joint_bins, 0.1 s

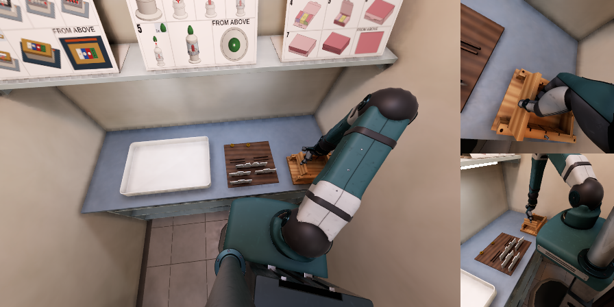R joints 24 53 109 7 -17, 471 -176 127, -44 1 -90, 89 -14 -44, 0, tips 41 37 123, 20 45 117, 5 36 71. Torso joints 870. Base. Camera 4 185 964, 47 9 -88, 18 -98 0

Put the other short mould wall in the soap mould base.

128 129 128 127 128 0 128 128 128 128 128 128 128 128 128 128 128 128 128
